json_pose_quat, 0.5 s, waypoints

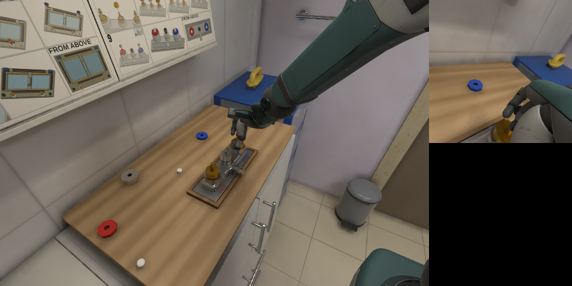R 512 -260 144, 29 18 -94, 54 -84 0, 25, tips 16 20 106, 16 76 108, 6 43 74. Base. Camera 268 228 553, 43 -67 -61, -85 -52 -2
{"arm": {"position": [0.512, -0.260, 0.144], "rotation": [0.047, -0.945, -0.277, -0.165], "gripper": 0.025, "thumb": [0.016, 0.020, 0.106], "index": [0.016, 0.076, 0.108], "middle": [0.006, 0.043, 0.074]}, "base": [0.000, 0.000, 0.000]}

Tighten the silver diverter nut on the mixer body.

{"arm": {"position": [0.510, -0.229, 0.157], "rotation": [0.012, -0.880, -0.474, -0.027], "thumb": [0.016, 0.019, 0.107], "index": [0.016, 0.075, 0.108]}}
